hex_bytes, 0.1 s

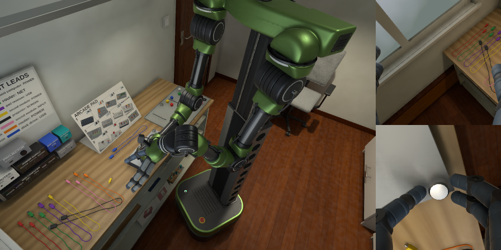R -176 1119 738, 1 100 0, 70 -1 -71, 28, tips 0 -23 146, 12 22 146, -12 22 146. L -152 662 406, -72 53 -45, -31 34 89, 126, tips 0 75 145, 12 -75 147, -12 -74 146. Base. Camera 1184, 5 72 70, 100 -7 0

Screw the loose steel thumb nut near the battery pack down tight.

8008008007F980356BC6A800800800800800800800800800800800800800800800000800800800800800800800800800800800800
